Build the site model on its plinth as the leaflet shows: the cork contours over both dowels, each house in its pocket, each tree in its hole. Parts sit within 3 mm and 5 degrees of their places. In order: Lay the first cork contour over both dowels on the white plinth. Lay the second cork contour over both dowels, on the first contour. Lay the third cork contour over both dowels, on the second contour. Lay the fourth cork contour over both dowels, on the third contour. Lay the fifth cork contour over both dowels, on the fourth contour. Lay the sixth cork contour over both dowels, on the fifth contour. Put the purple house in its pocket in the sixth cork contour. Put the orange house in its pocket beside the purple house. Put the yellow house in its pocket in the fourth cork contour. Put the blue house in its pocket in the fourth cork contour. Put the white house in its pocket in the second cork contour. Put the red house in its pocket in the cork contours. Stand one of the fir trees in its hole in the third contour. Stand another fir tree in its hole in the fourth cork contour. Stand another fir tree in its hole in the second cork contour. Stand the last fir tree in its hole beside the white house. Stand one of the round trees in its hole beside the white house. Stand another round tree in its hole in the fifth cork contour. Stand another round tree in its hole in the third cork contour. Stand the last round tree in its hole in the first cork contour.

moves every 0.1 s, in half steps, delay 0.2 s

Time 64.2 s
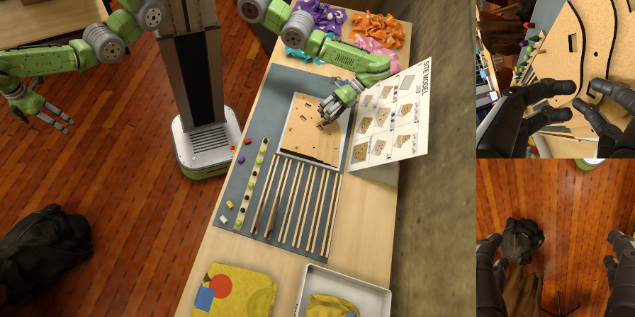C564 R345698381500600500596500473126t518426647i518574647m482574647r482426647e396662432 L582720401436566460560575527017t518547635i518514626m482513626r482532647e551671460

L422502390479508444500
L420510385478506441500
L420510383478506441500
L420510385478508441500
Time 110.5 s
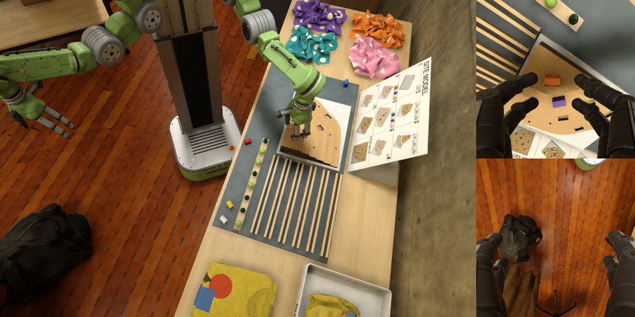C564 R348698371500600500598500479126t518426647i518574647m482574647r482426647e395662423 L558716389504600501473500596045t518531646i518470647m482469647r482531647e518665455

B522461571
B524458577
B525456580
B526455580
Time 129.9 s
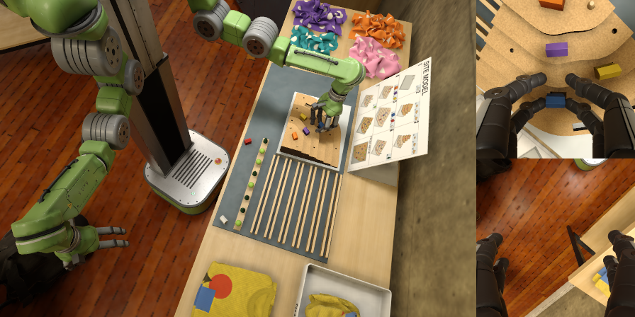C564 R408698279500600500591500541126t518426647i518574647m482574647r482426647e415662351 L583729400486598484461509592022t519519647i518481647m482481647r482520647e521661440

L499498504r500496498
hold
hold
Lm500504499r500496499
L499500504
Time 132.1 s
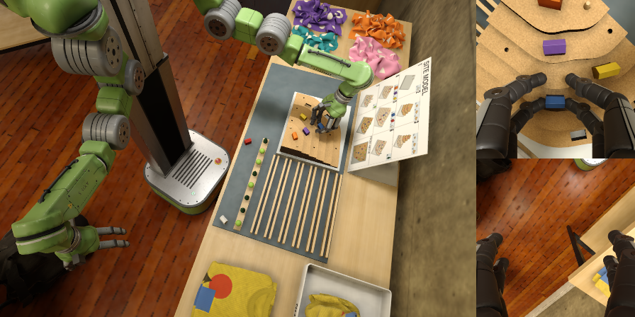C564 R408698279500600500591500541126t518426647i518574647m482574647r482426647e415662351 L584732401470594484460503592022t519519647i518481647m482481647r482519647e533654437

L499498502e503512499
hold
hold
hold
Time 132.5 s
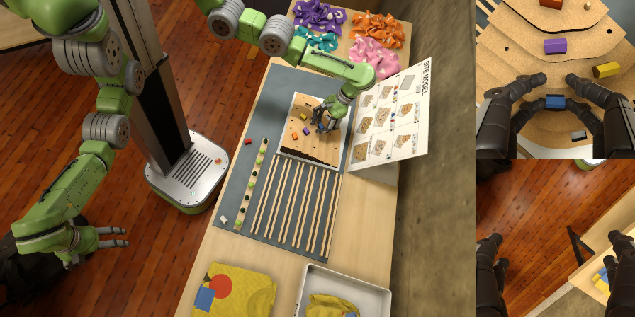C564 R408698279500600500591500541126t518426647i518574647m482574647r482426647e415662351 L584731400468594485460501592022t519519647i518481647m482481646r482519646e534656437

Lt500503500i500497500m500502499r500498499
Lt500509500i500491500m500495499r500505499
Lt500511500i500489500m500490499r500510499
Lm500489500r500511500
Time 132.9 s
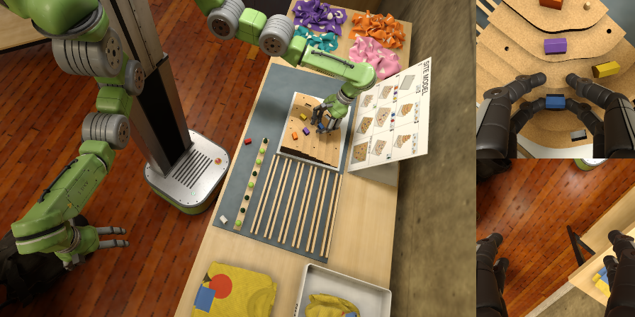C564 R408698279500600500591500541126t518426647i518574647m482574647r482426647e415662351 L584731401468594485460501592029t519523647i518478647m482480646r482520646e534656437

Lr500507501
Lm500497501
hold
L497492501
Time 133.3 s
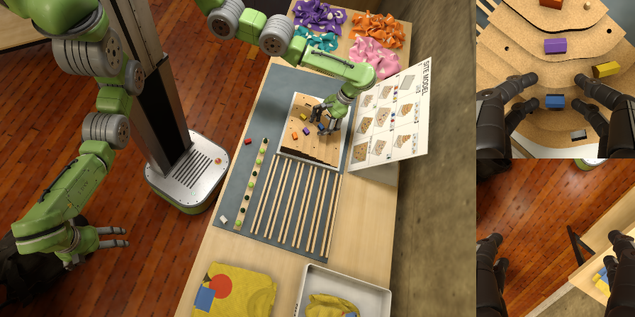C564 R408698279500600500591500541126t518426647i518574647m482574647r482426647e415662351 L584731400468594485460501592045t519531647i518470647m482469646r482530646e534656437

L497484501
L489470494498498499500e490506499
L479460482499498502500e480504497
L456456461499496502500
L438456442499494504500
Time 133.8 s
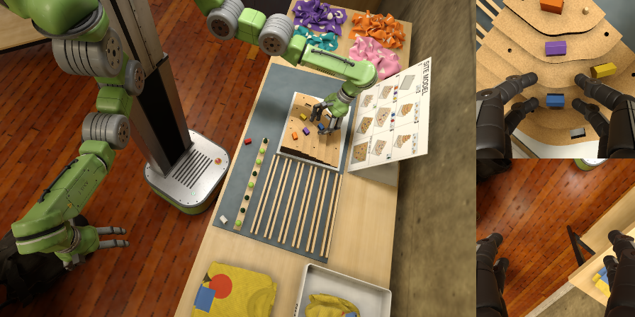C564 R408698279500600500591500541126t518426647i518574647m482574647r482426647e415662351 L583727399469594484459502591045t519531647i518470647m482470647r482531647e531657437

L417462424498492506500
L408466412498492506500
L401478408498492506500
L402490406498492506500e450506474
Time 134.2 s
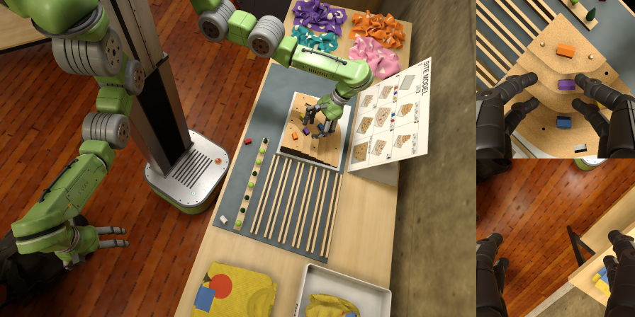C564 R408698279500600500591500541126t518426647i518574647m482574647r482426647e415662351 L570719386468593482455502589045t519531647i518470647m482470647r482531647e521655433

L402502406497490508500e454514473
L402510406495490507500e457516472
Re501498498 L401516408495490507500e459518473
L401518408496492505500
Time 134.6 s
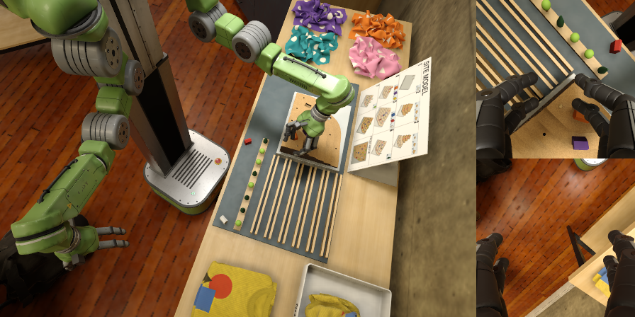C564 R408698279500600500591500541126t518426647i518574647m482574647r482426647e415662351 L550718367466592479449501586045t519531647i518470647m482470647r482531647e510657428

L401520408496492505500
L402518406496490505500
L404520407496490505500
L403522409494490504500
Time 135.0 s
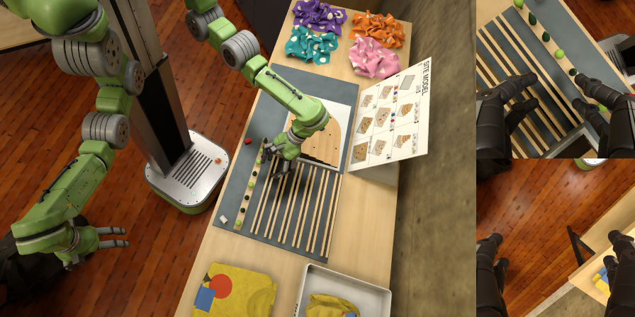C564 R408698279500600500591500541126t518426647i518574647m482574647r482426647e415661351 L529721347464590476444500583045t519531647i518470647m482470647r482531647e502660421

L405528409494490504500
L405532409494490504500
L408536412495490502500
L412538418497492503500
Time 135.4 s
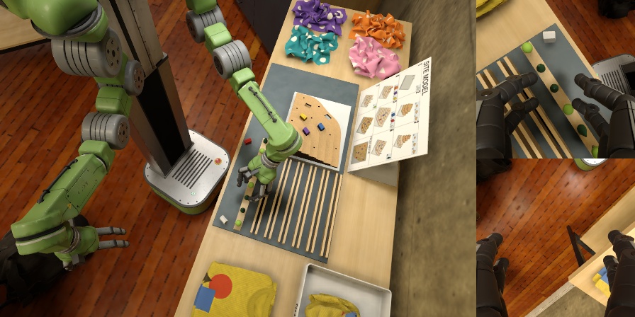C564 R408698279500600500591500541126t518426647i518574647m482574647r482426647e415661351 L509727327463588471439500579045t519531647i518470647m482470647r482530647e496662412

L430538433497494503500
L450532450495494502500
L471526473
L487514489
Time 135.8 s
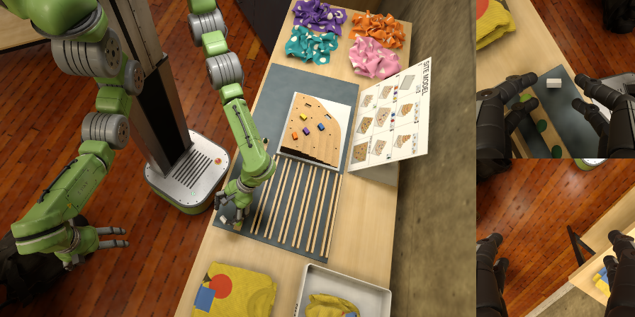C564 R408698279500600500591500541126t518426647i518574647m482574647r482426647e415661351 L492735311462587468435499576045t519531647i518470647m482470647r482530647e491661402

L498506499
hold
hold
hold
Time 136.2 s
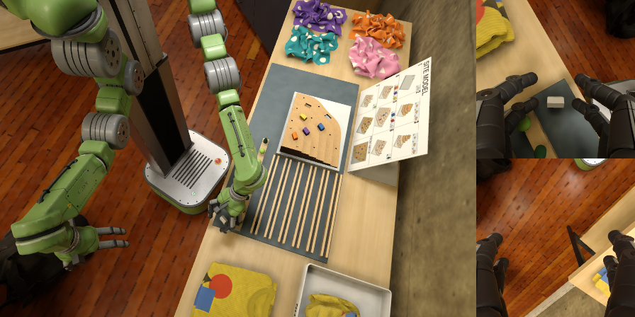C564 R408698279500600500591500541126t518426647i518574647m482574647r482426647e415661351 L490738308462586467434500575045t519531647i518470647m482470647r482530647e491662400

L499506504t500494500i500506500m500506500r500495500
L500512506t500489500i500511500m500511500r500489500
L500516506t500497499i500505499m500504499r500496499
L501512503t500494498i500511497m500510497r500490497
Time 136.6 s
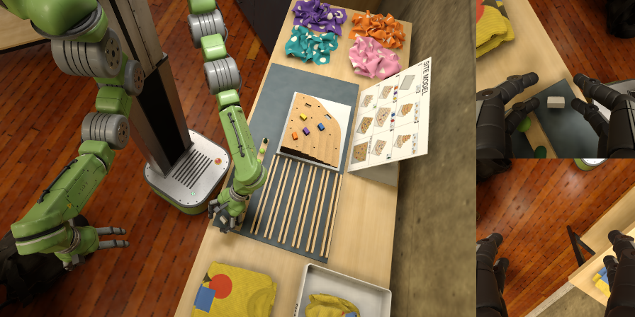C564 R408698279500600500591500541126t518426647i518574647m482574647r482426647e415661351 L490739309462586467434500575035t519525647i518474647m482475647r482526647e491662400

L499510502t500496500i500504500m500503500r500497500
L499506502t500499500i500502500m500502500r500499500
Lt500498499i500504499m500504499r500495499
Lt500497499i500506498m500507498r500493498
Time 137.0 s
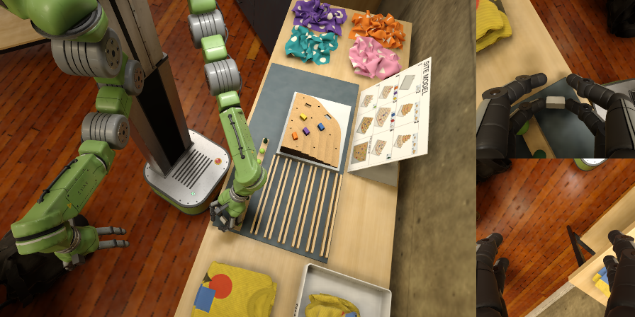C564 R408698279500600500591500541126t518426647i518574647m482574647r482426647e415661351 L490742309462586467434500575023t519520646i518481646m482480646r482521646e491663400

Lt500495499i500507498m500508498r500491498
L499496504m500508498
L499492504i500503499
L501484504t500499500
